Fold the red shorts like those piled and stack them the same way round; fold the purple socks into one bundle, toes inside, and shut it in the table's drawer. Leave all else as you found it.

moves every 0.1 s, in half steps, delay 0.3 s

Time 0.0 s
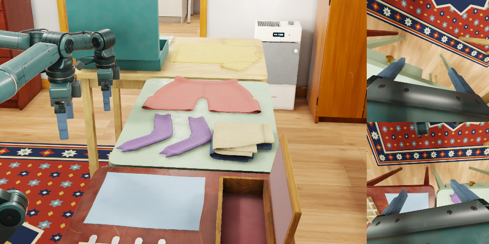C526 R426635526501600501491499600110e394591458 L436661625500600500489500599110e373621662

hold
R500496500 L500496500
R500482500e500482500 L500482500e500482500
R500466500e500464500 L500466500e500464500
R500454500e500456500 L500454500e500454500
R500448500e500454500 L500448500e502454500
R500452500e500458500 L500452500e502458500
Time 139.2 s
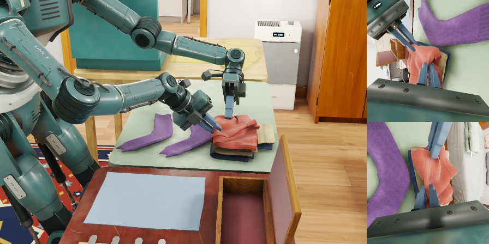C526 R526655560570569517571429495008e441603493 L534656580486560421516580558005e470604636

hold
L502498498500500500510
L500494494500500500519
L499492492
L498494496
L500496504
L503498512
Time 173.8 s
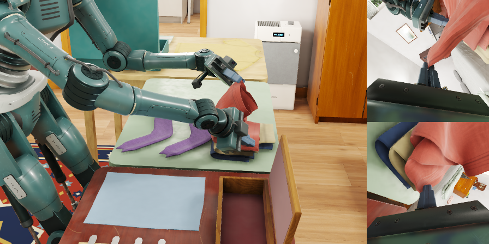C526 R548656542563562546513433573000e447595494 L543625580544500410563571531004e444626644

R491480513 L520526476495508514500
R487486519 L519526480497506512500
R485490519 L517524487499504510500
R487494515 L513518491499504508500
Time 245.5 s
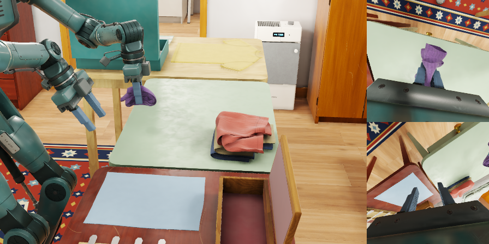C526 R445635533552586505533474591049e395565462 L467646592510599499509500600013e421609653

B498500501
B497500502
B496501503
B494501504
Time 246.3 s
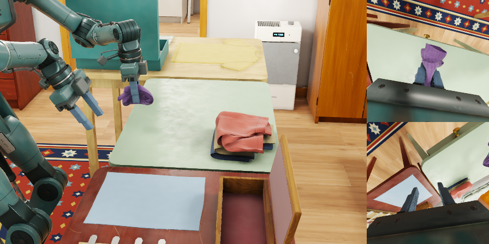C526 R443635535551586506532474591049e394565463 L464646594510599499508500600013e418609655

B490502507
B490502507
B490502507
B491502506
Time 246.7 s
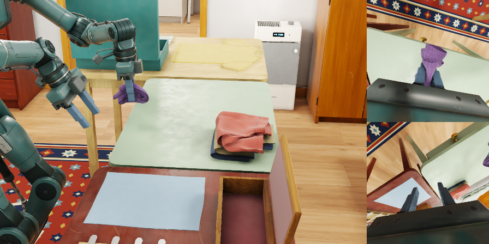C526 R440635538551586507530474592049e393565465 L460646597510599500506500600013e412609657

B491502505
B492501505
B493501505
B494501504
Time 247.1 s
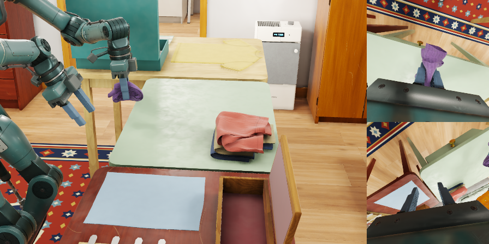C526 R437635541551586508528474592049e391565467 L455646601510599500504500600013e407609660

B496501503
B497501502
hold
hold
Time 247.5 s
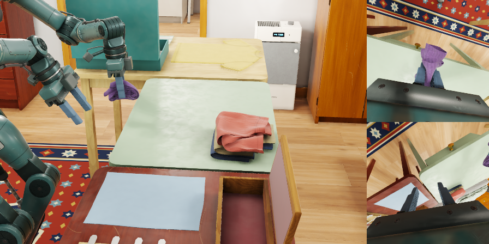C526 R434635543551586509527474593049e389565469 L452646604510599500503500600013e402609662

B498500502
B495501503
B493502504
B492502505
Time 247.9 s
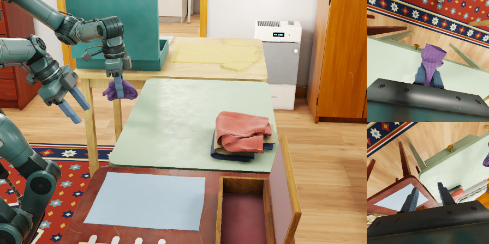C526 R434635544551586509527474593049e389565469 L451646604510599500502500600013e402609662

B491502506
B491502507
B491502506
B491501506
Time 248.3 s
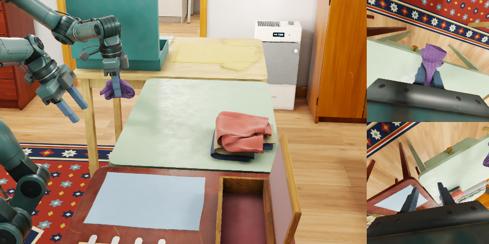C526 R431635546551586510526474593049e388565471 L448646606510599500501500600013e398609664

B492501505
B494501504
B497501502
hold
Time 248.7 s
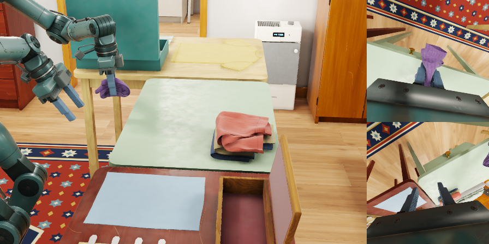C526 R428635549551586511524474594049e386565473 L444646610510599500499500600013e391609666

hold
hold
R500502502
R499508508504498502500
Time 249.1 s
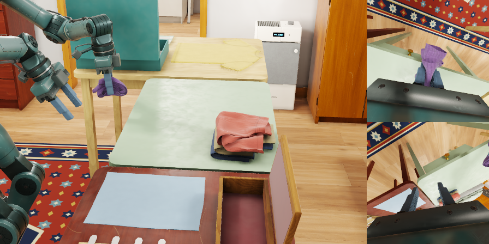C526 R427635550551586511523474594049e385565474 L442646611510599500499500600013e390609667

R500518518508496505500
R499528528511494509500
R498536538517490512500
R499542546521490512500e503532508
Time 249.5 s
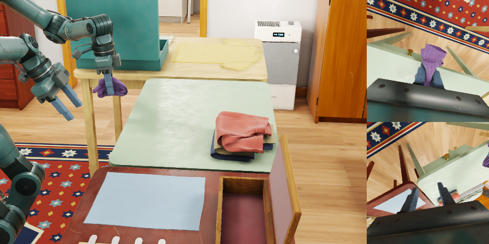C526 R427636550550586512523474594049e386566474 L442646611510599500499500600013e390609667

R498546552525490513500e503538510
R496550560531488513500e502542514
R497550566535490514500e500548516
R497550568539492512500e498552518
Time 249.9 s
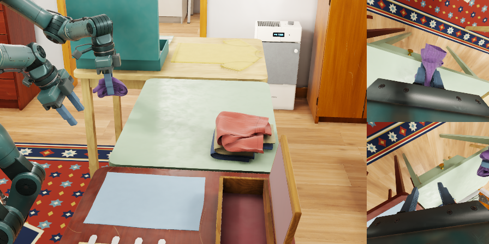C526 R427643558542587525520464591049e387571476 L442646611510599500499500600013e390609667

R501548568543494509500e494556519
R503546567546498507500e492560521
R506542559546502503500e486564523
R511538551548506499500e479566524
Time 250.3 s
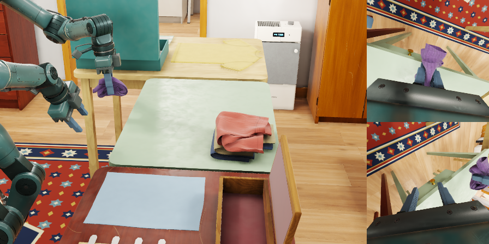C526 R427654572531581549517444581049e387581480 L442646611510599500499500600013e390609667

R514534540547512497500
R519534526545518493500
R519534512541522488500e465564526
R516534498538526486500e461560526
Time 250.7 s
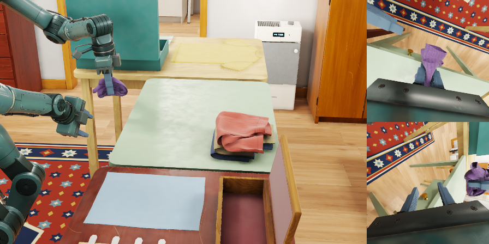C526 R428664585529561574519420557049e385594485 L442646611510599500499500600013e390609667

R516534482532530485500e457558526
R509534471528532485500e455552525
R504534462522532484500e455546523
R499532456516532484500e457542524
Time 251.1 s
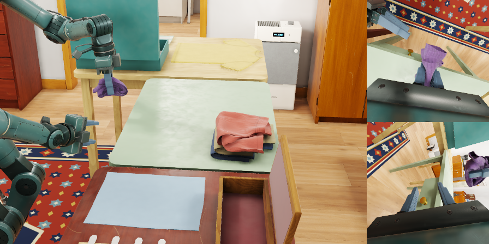C526 R432671588545533583519406527049e378608491 L442646611510599500499500600013e390609667

R495530451512530485500e460536520
R491526453510528485500e464530518
R487524456507526487500e468526517
R486518462503520490500e472520513
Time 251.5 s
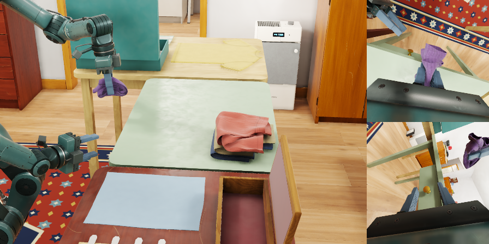C526 R433679580566513574511401507049e369618496 L442646611510599500499500600013e390609667

R487514470501516492500e477512510
R490510479501512494500
R495506489
hold
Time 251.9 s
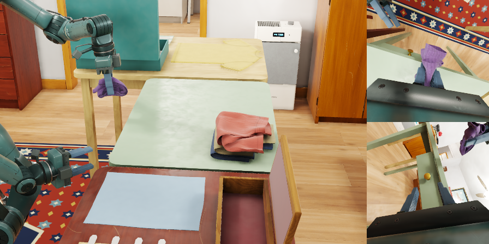C526 R431684570580502561502400500049e362623499 L442646611510599500499500600013e390609667

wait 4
R498500502
hold
hold
hold
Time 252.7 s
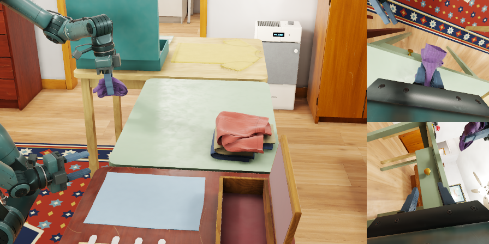C526 R429685567583500556500400500049e360624500 L442646611510599500499500600013e390609667

R507500507500502500500
R518500518500504500503
R536498536500508500500
R551498552500512500500
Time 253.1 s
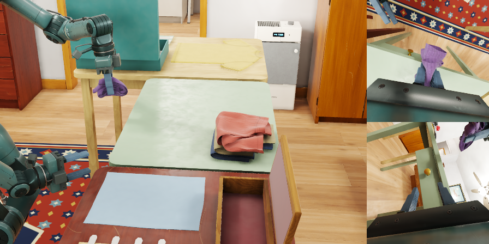C526 R429685568583500556500400500049e359624500 L442646611510599500499500600013e390609667

R556498558500514500500
R554498556500514500500
R540498540500512500500
R524500525
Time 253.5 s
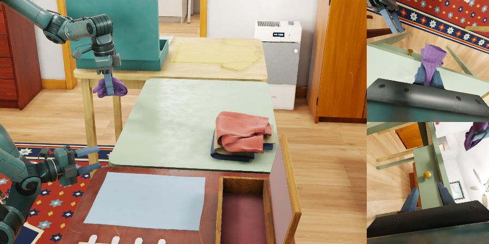C526 R438685576586500550500400500050e362627508 L442646611510599500499500600013e390609667

R511500509500502502500
hold
R500500500
hold
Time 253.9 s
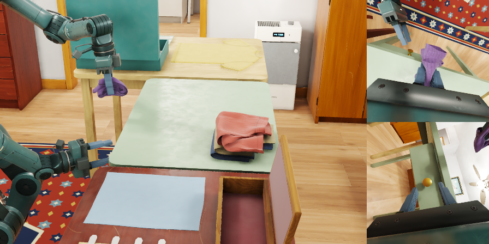C526 R445685584590500544500400500052e365629521 L442646611510599500499500600013e390609667

hold
R504500502
R508500503500500500495
R515500506
R523502509500500500492
R529500513
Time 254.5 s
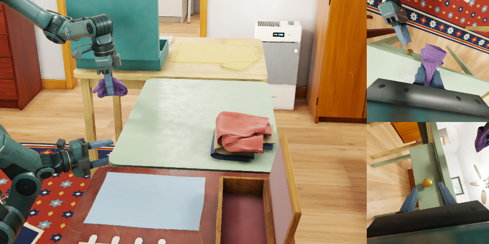C526 R446685584590500544500400500052e365629521 L442646611510599500499500600013e390609667

R531500515
R531500513
R527500511
R519500508
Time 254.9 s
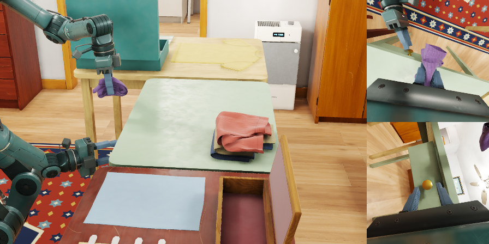C526 R450685586590500544500400500042e368628526 L442646611510599500499500600013e390609667

R511500507
hold
hold
hold
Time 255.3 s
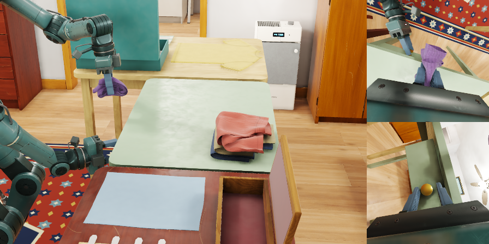C526 R456685589590500544501400500042e372626533 L442646611510599500499500600013e390609667

R500500498500500500460
R500500498500500500460
R500500500500500500460
R500500500500500500466
R500496502500500498500
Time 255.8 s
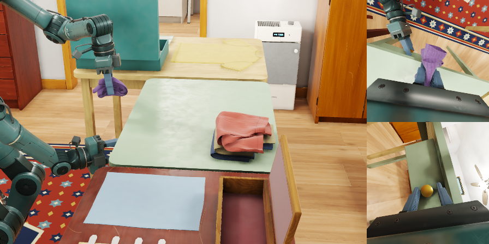C526 R456685589590500544501400499042e372626533 L442646611510599500499500600013e390609667

hold
hold
hold
hold
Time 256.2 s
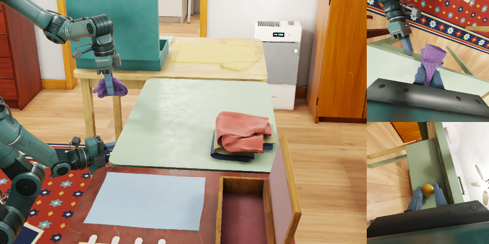C526 R456685589590501544501400500028e372626534 L442646611510599500499500600013e390609667

hold
R500494502
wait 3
Re508496499
Re514492499
Re516490500
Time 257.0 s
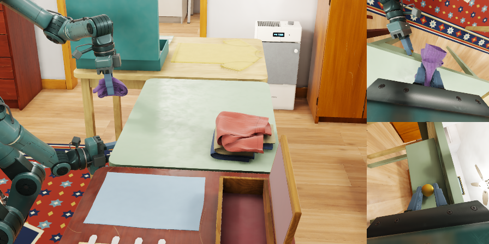C526 R456685589590501544501400500028e372627534 L442646611510599500499500600013e390609667

Re516490500
Re518490500
hold
R496494502e510494499
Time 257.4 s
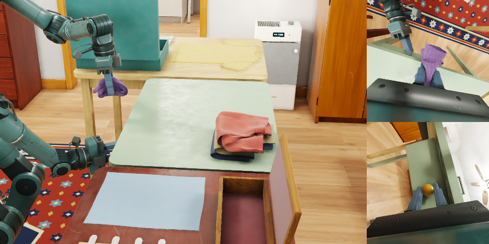C526 R456685589590501544501400500028e374625534 L442646611510599500499500600013e390609667

R492496503e506496497
R483496504e501500488
R473496505e494504481
R463496504e490504477
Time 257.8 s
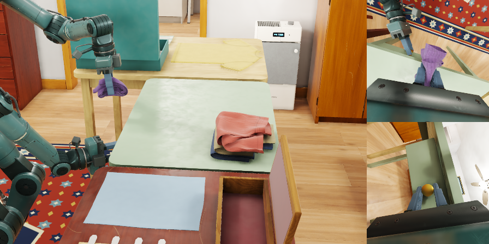C526 R456685589590501544501400500028e376624534 L443646611510600500499500600013e390609667

R459496506e489506475
R457496505e488506477
R457496505e488506479
R457496505
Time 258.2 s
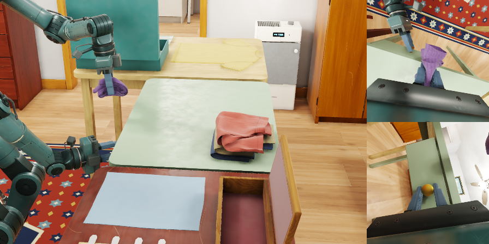C526 R451685590590501544501400500028e376624531 L443646611510599500499500600013e390609667

R455496505
R455496505
R455496505
R455496505
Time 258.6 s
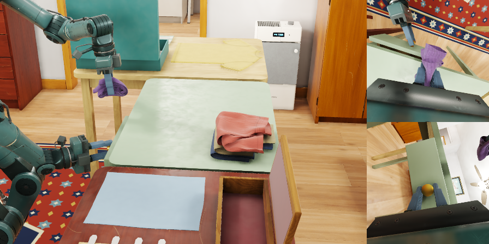C526 R443685590590501544501400500028e373625526 L442646611510600500499500600013e390609667

R455496505
R455496505
R455496505
R457496503
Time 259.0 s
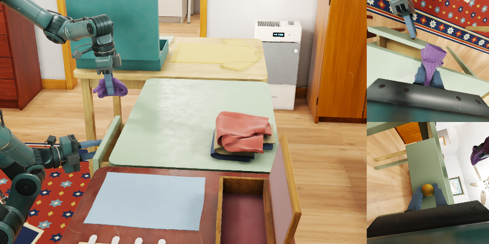C526 R434685591590501544501400500028e369627523 L442646611510600500499500600013e390609667

R461496504502500498500
R470496503
R478496502e502498498
R486496501
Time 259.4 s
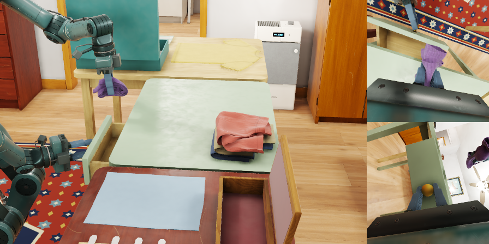C526 R428685592590501544501400500028e367628521 L442646611510599500499500600013e390609667

hold
hold
R492496501 L498502498
R490496501 L497506494500502500500
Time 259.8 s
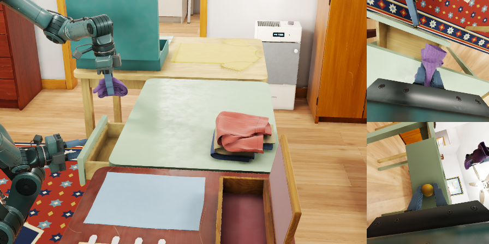C526 R425685592590501543501400500028e367628521 L442646611510599500499500600013e390609667

hold
hold
hold
hold
hold
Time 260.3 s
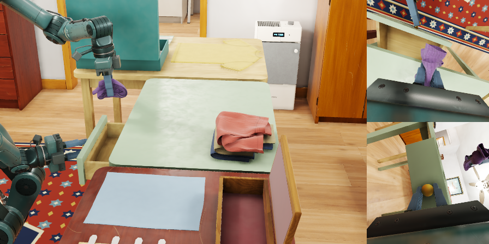C526 R424685593590501543501400500028e367628521 L442647610510600500499500600013e390609666

L498498502
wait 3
R490496501502492498500 L498502498
R488496503502486498500 L496506496500502500500
R484496502500482500500 L493512491
R480496502500482500500 L493518487500504500500
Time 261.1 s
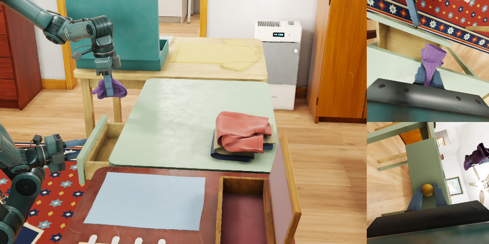C526 R424685593590501543501400500028e367628521 L442647610510600500499500600013e390609666

R480496502500482498500 L492522483500506500500
R477496504502484498500 L490526479500506500500
R475496503502484500500 L490526479500506500500
R474496503500482500500 L490526479500506500500
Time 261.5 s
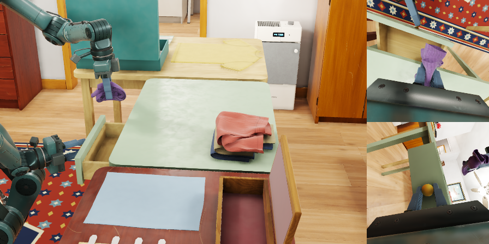C526 R423685593585501553501400500028e369626518 L441650608510600500501500600013e390610665

R474496503500482500500 L490526481500506500500
R472496503502482498500 L490526481500506500500
R470496503502482498500 L492524481
R470496503500482500500 L494520483500504500500
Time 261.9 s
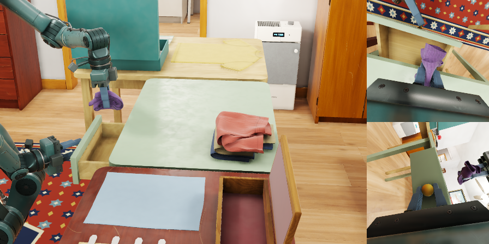C526 R419685594578501562501400500028e370625515 L439656604509600500506500600013e389612663

R468496503500482500500 L495514489498504500500
R468496503502484500500 L495508493
R478496500502490500500 L496502498500502500500
R488496499
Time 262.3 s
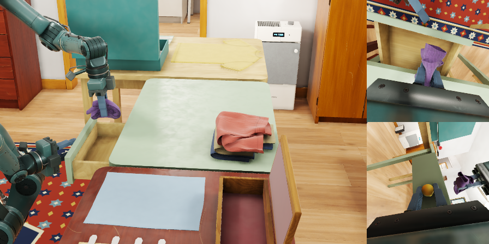C526 R414685595570501571501400500028e372623513 L438661600509600500509500600013e388613660

hold
L500500500
hold
L500504500
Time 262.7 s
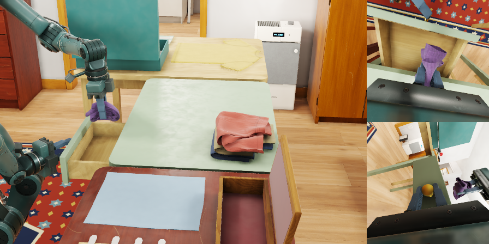C526 R411685595565501576501400500028e373623512 L437662599509600499510500599013e387614659

L500508500
L498518500
L498528498500500500500
L498536498
L498540498
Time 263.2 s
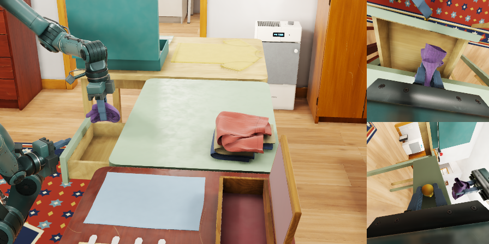C526 R411685595565501576501400500028e373623512 L437664599509600499510500599013e387614659

L498542500
L500542498
L500542498
L498542498
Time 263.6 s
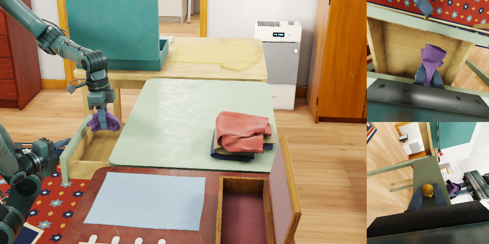C526 R411685595565501576501400500028e373623512 L437672599509600499510500599013e386616658

L500542498
L504540496
L504536496
L504530498
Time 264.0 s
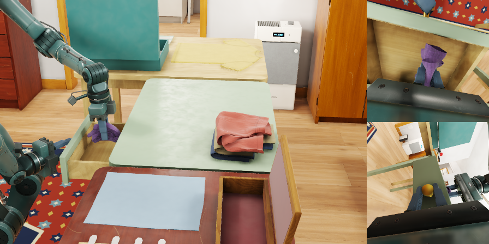C526 R411685595565501576501400500028e373623512 L437682599509600499510500599013e384618656

L504520498
L502512498
hold
hold
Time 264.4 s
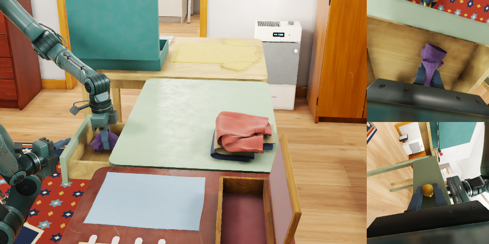C526 R411685595565501576501400500028e373623512 L438689598509600499510500599013e383618652

hold
L500502500
L500506500
L500506500
L500506500
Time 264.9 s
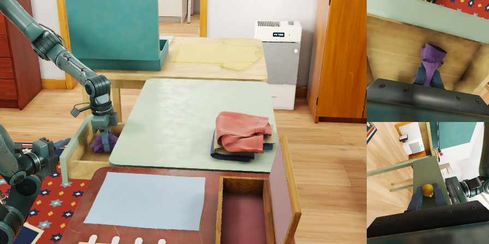C526 R411685595565501576501400500028e373623512 L439691598509600499510500599013e383619651

hold
hold
hold
hold
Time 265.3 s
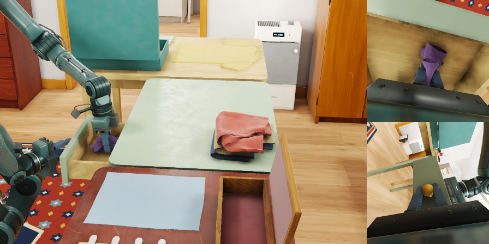C526 R411685595565501576501400500028e373623512 L439692598509600499510500599013e383619650

L500500500500500500510
L500500500500500500509
hold
hold
hold
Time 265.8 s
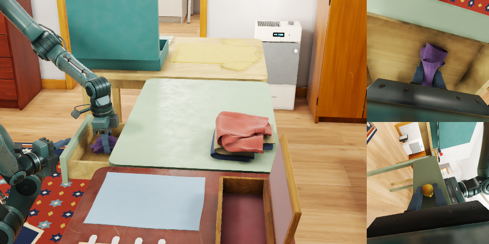C526 R411685595565501576501400500028e373623512 L439692598509600499510500599023e383619650

hold
L500500500500500500512
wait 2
L498498498
L498498498500500500514
hold
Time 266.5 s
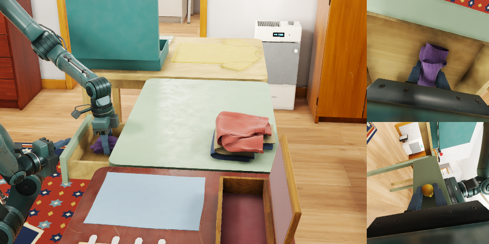C526 R411685595565501576501400500028e373623512 L439692598509600499510500599034e383619650

hold
hold
L500500500500500498514
hold
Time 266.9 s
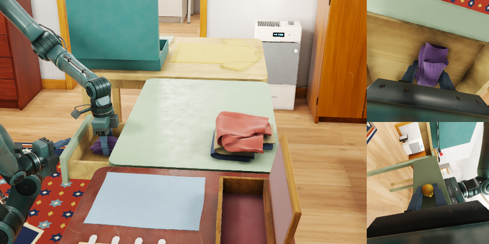C526 R411685595565501576501400500028e373623512 L439692598508600499510500599048e383619650

L498500502500500500500
hold
L500498500500500500514
hold
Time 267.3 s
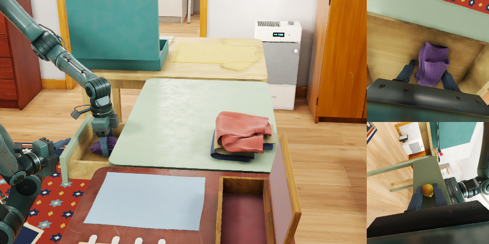C526 R411685595565501576501400500028e373623512 L439692598509600499510500599062e383619650

hold
hold
L498500500500500500512
hold
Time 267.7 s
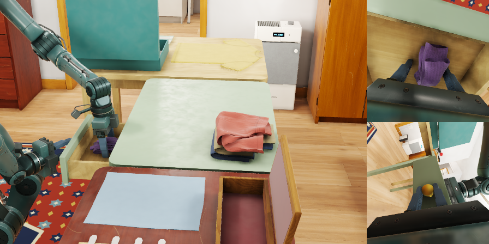C526 R411685595565501576501400500028e373623512 L439692598509600499510500599076e383619650

hold
L500498500
hold
hold
